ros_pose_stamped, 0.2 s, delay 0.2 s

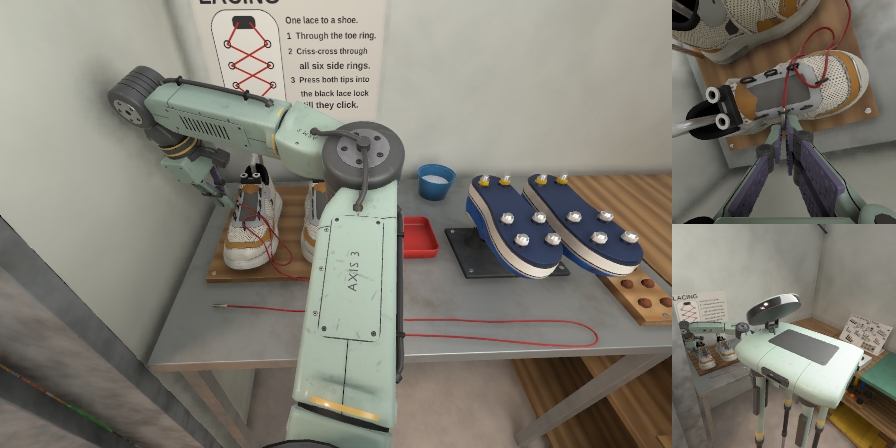R 814 53 127, 17 -27 -95, -78 55 -29, 5. Base. Head -17 41. Camera 236 -25 517, 72 -22 -66, -29 -96 0
pose: {position: {x: 0.8139, y: 0.0530, z: 0.1272}, orientation: {x: -0.447, y: 0.880, z: -0.159, w: 0.016}}
gripper: {position: 0.0047}
base: {forward: 0.0000, left: 0.0000, turn_left: 0.000}
head: {pan: -0.299, tilt: 0.722}

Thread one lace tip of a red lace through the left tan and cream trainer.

pose: {position: {x: 0.8086, y: 0.0634, z: 0.1296}, orientation: {x: -0.544, y: 0.829, z: -0.127, w: 0.029}}
gripper: {position: 0.0000}
base: {forward: -0.0001, left: 0.0000, turn_left: 0.000}
